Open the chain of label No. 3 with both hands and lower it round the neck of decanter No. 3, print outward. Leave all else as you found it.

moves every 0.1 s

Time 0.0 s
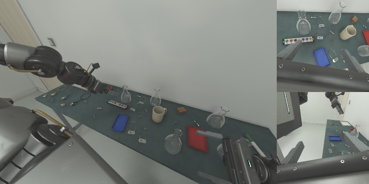C537 R552586283405507532528470591110e627622215 L463583359552573544571492430110e378505298 E534537

hold
hold
R499499501499500500500
R497499502498499499500
R495498504496498499500e505491510
R494498506494498498500e508487513
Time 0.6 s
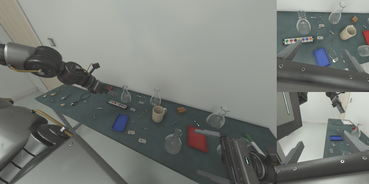C537 R550586284405509530526474593110e628621218 L462583359552573544571492430110e378505298 E534537

R493498507492498497500e510484517
R491498508491498496500e510480521
R490498509489498495500e511476523
R490498510488498494500e512471524
R491500511486499493500e513467526
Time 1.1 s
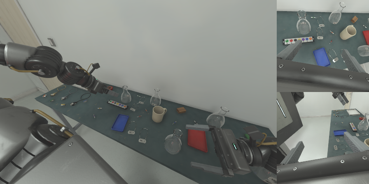C537 R545585289405523523521490597110e633610229 L462583359552573544571492430110e378505298 E534537

R492501511485501491500e513462526
R493503512484503490500e512458526
R495503513484504489500e511453525
R498505514483506487500e510449523
R503506515483509486500e508445521
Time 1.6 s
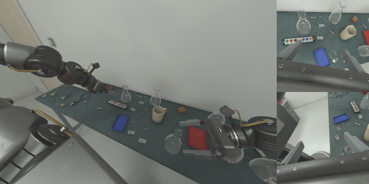C537 R543587296414547519528514595110e639587242 L462583359552573544571492430110e378505298 E534537

R507507516483512485500e506442518
R512507517484514485500e504440515
R517506517486516484500e501440511
R524505518487519484500e500440507
R529502519489521485500e497438502
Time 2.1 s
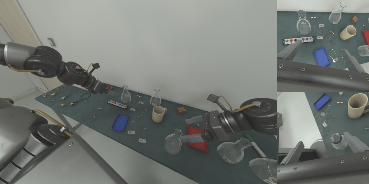C537 R551590305437574524559525577110e640557249 L463583359552573544571492430110e378505298 E534537

R533499518491522486500e494441499
R536495517493523486500e493443496
R538493516495524487500e491447494
R541489515497524488500e490450491
R541486513498523490500e490454488
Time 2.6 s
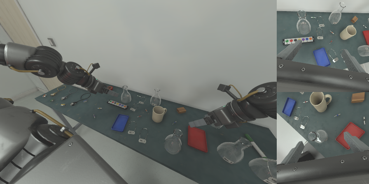C537 R570587314468588536589515543110e637529246 L463583359552573544571492430110e378505298 E534537

R539485511500522491500e489459488
R538483509501521492500e489463488
R535483506502518493500e489468488
R530484505502515494500e491474489
R526486504502513495500e492479490
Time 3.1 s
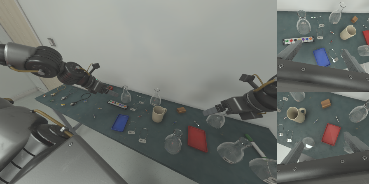C537 R588579318492589545599503511110e632511240 L462583359552573544571492430110e378505298 E534537

R520488502502511497500e493484492
R514491501501508498500e495488494
R508495500501504498500
R503498500
hold
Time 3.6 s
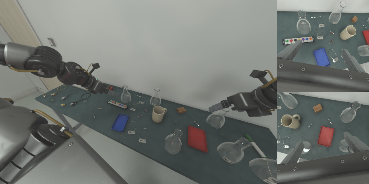C537 R593575319499588547600500502110e630506237 L462583359552573544571492430110e378505298 E534537

hold
B501500503
B503500511
B506500524
R499500502 Le503495498 B509500537
L498500501 B513501548
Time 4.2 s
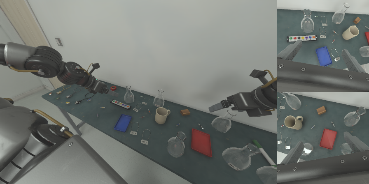C537 R593575319499588547600500502110e630506237 L462583359552573544571492430110e378504298 E534537

Le504493497 B516501559
L499500500 B518501567
Le504494499 B519501573
R499500501 B520501577
B521502581
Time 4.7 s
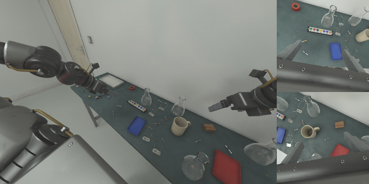C537 R593575319499588547600500502110e629506237 L462583359552573544571492430110e380502297 E534537

R499500500 Le503496499 B522502581
L499500500 B521502579
B520501574
B518501568
Le498503501 B516501560
